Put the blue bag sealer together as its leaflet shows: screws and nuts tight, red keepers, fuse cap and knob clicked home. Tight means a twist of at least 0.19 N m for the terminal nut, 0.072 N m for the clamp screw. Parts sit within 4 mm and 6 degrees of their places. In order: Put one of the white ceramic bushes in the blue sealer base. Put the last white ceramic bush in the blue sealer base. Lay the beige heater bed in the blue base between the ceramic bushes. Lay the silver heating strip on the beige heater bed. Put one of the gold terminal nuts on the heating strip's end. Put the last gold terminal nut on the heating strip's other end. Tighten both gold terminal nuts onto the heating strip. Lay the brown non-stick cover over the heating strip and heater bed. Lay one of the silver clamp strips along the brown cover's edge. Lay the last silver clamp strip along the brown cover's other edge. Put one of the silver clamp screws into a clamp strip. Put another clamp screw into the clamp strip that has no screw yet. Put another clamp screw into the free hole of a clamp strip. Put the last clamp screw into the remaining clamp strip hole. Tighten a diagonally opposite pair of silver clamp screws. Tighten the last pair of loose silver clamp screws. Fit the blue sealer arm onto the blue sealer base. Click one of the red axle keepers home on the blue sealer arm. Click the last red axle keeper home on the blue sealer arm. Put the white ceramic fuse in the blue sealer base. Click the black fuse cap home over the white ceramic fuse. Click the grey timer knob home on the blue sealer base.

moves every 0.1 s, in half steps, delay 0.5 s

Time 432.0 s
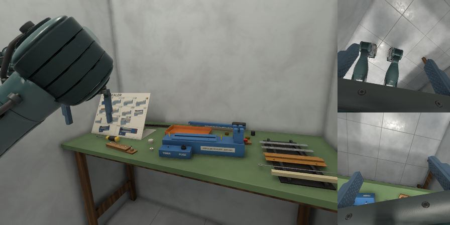C512 R439531373500600500400500503110e469493305 L360530415501600500600499498110e301488370

hold
R500496500 L500496500
R500484500e500484500 L500484500e500484500
R500468500e500466500 L500468500e500466500
R500454500e500456500 L500454500e500456500
R500446500e497452501 L500446500e504456497
R500450500e497454501 L500452500e503458499
R500456500e500458500 L500456500e500458500
R500460500e500458500 L500458500e500458500
R500462500e500458500 L500460500e500458500
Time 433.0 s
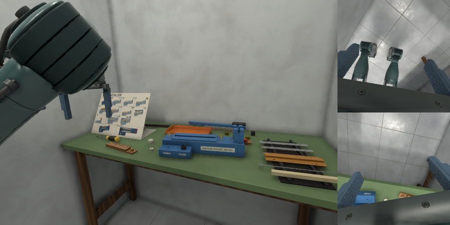C512 R439527373500600500400500503110e468489305 L360526415501600500600499498110e302485370

R500460500e500458500 L500460500e500458500
R500462500e502460501 L500462500e499458502
R500470500e504464500 L500472500e495460502
L500488500
hold
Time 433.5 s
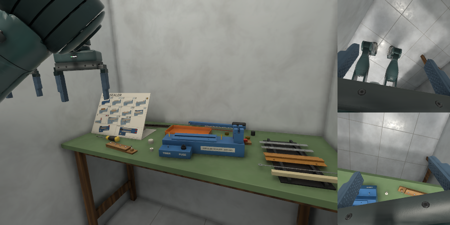C512 R439513373500600500400500503110e468477305 L360511415501600500600499498110e302473369

hold
hold
hold
hold
hold
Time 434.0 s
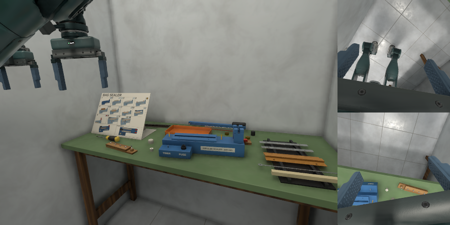C512 R439506373500600500400500503110e469468305 L360505415501600500600499498110e301463370

R504500500501504503500
R511500501503508504500
R516502500502512505500
R521504500502516508500e508512486
R524506502504520509500e510516482
R529508502505524512500e512522482
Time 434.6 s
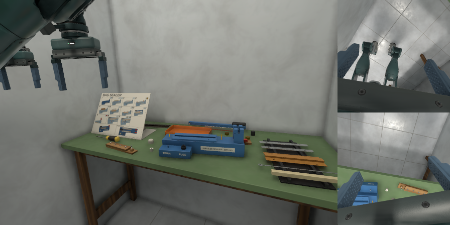C512 R439506373500600500400500503110e469468305 L360505415501600500600499498110e302463370

R533512502504526514500e514528483
R537516504503528515500e515534481
R537520504504532518500e516538484
R537526507503534520500e518542485
R536530509502534522500e517546489
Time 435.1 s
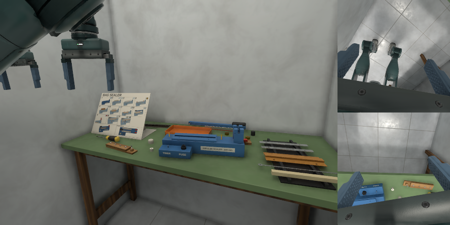C512 R444507373494600503401494516110e471472303 L360505415501600500600499498110e301463370

R533536511499534522500e517550494
R530540516496534523500e517554498
R525546521495534525500e517556507
R518550526494532524500e515556510
R510552531491530525500e513556518
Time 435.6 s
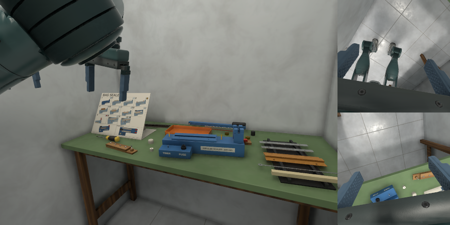C512 R455513375478597511414476545110e475482298 L360505415501600500600499498110e301463370

R503554536489528524500e511554526
R494554540488528521500e510550535
R487552545485526519500e506544540
R480548548484522516500
R475548550483520514500e501534553
